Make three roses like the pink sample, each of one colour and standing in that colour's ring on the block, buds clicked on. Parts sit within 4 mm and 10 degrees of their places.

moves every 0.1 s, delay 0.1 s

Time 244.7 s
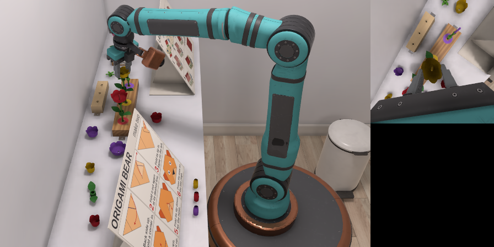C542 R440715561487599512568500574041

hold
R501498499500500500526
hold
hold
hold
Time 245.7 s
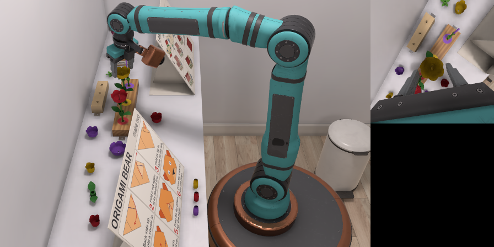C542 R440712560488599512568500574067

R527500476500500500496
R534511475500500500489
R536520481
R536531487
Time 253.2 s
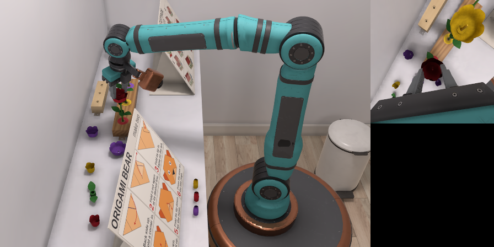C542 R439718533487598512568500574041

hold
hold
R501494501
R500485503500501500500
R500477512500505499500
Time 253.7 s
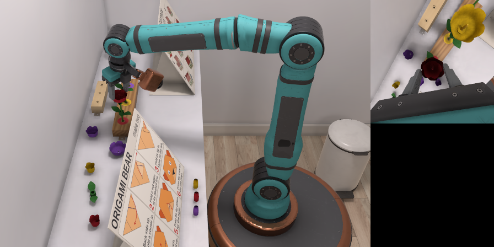C542 R439718533487598512568500574053

R500472526499512499500
R499471545498520498500
R499472562498527498500
R498479574497532498500
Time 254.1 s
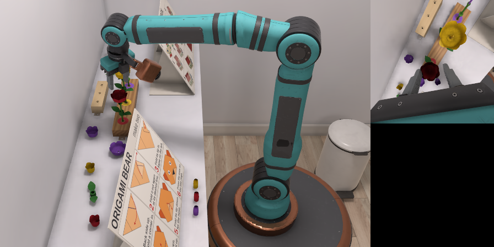C542 R439710540490599512575500566053

R499489581497535499500
R501501584497536499500
R504511584496535499500
R505521582496534499500
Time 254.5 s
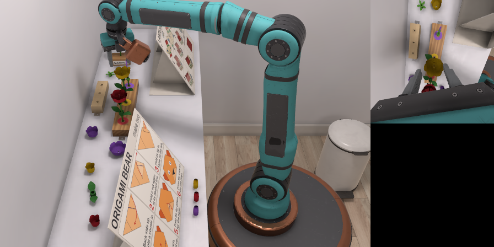C542 R438705566496599510594500533053

R505528579496533499500
R501537574497533500500
R495545569498534500500
R490552562501534500500
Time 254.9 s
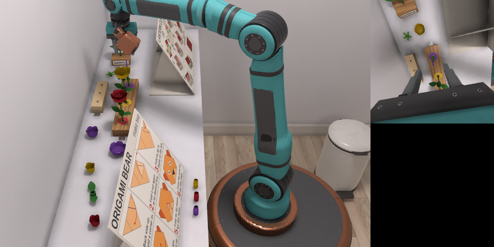C542 R439714593500600506600500494053

R486557555504533499500
R486557546506529498500
R488553537507524497500
R491544528507518496500
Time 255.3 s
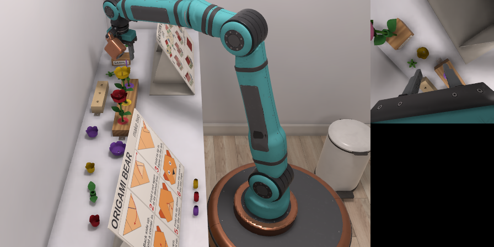C542 R435732612504600507590499457053

R494533519507513497500
R497520511505508498500
R499510505503504499500
hold
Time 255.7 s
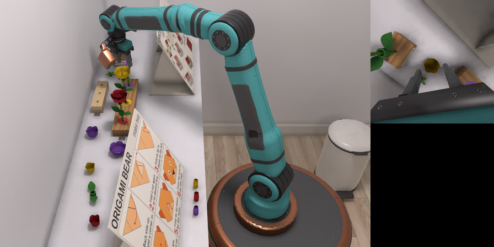C542 R432745621510599513581500441053

hold
hold
R501498499
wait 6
R501507499501500500500
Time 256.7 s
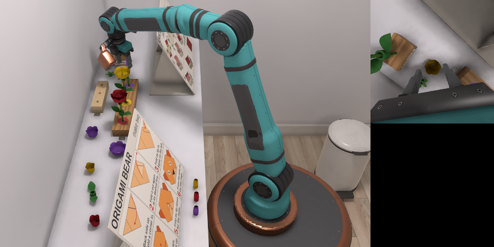C542 R432746621510599513580500440053

R501516498
R501521498
R501520499
R500513499
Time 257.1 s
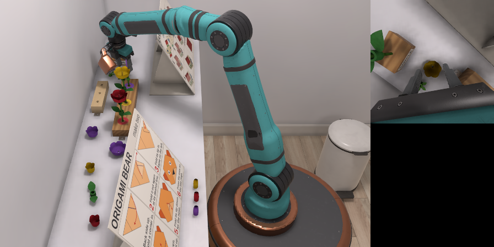C542 R432751621510598514580500440053

hold
hold
hold
R501498499500500500477
hold
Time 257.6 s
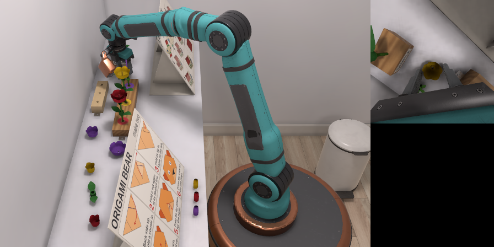C542 R432754621510598514580500440053

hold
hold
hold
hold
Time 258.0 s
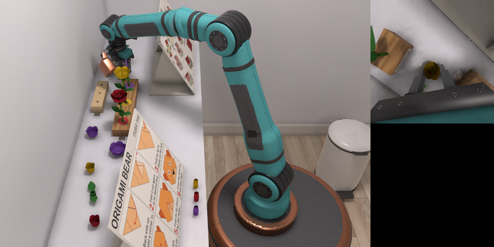C542 R432754621510598514580500440035

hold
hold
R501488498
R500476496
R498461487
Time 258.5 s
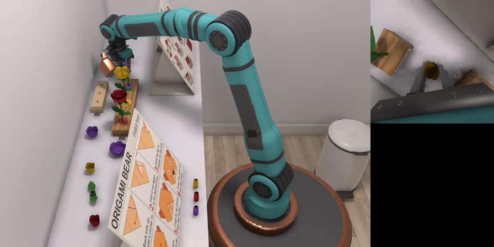C542 R432754621510598514580500440031

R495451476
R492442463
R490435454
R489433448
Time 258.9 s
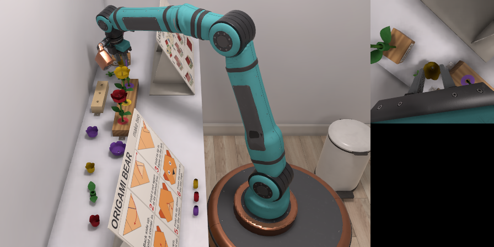C542 R430739615510598514580500440036

R491434445
R495439440
R500443436
R504451432
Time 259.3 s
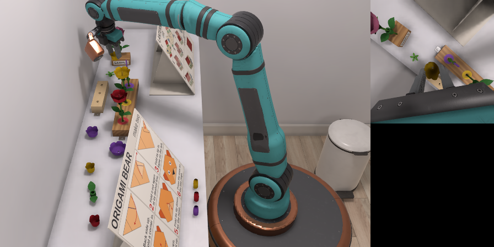C542 R427718597510598514580500440032

R507458432
R509470436
R510480441
R510491450
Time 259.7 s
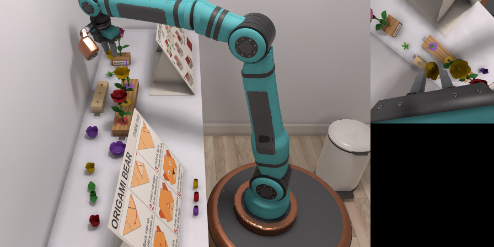C542 R429704575510598515580500440031

R510499459
R508503471
R506504480
R504503489
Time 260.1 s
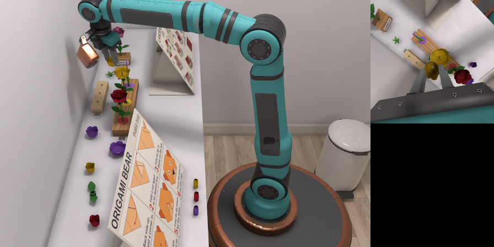C542 R432702560510598515580500440031

hold
hold
hold
hold
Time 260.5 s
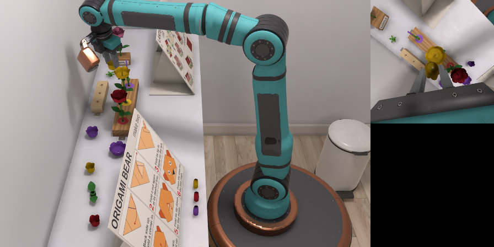C542 R432703558510598514580500440031

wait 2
R511499504
R519501507
R522506509
R517511506
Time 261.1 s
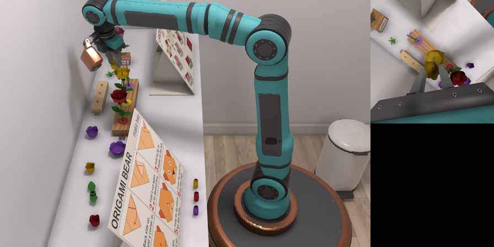C542 R436703559510598514580500440031

R510514504
R505514501
R503514500
R501513499
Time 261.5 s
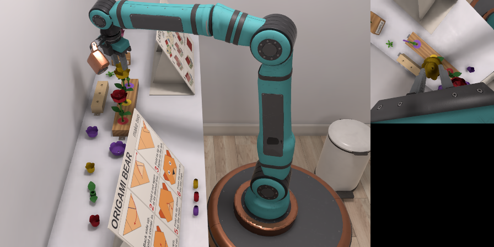C542 R439708561510598514580500440031

R501509499
hold
hold
hold
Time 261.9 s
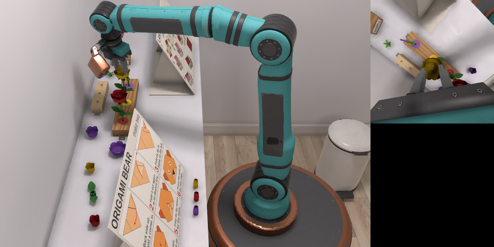C542 R439712561510598514580500440031

R501499500500500500522
hold
hold
hold
R501497499
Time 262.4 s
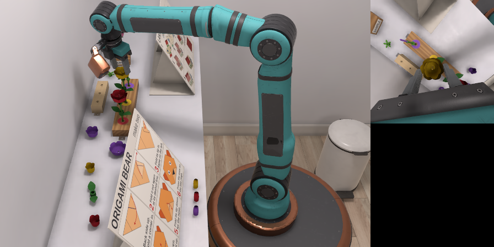C542 R439712561510598514580500440053

R500491498
R499486494
R496485484500498500497
R493489470500496500493
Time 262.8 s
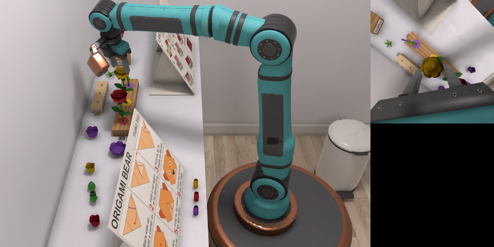C542 R439709560510598514580500440053

R488494454500495500500
R484499440500494500496
R482504430500494500500
R482510425500494500500
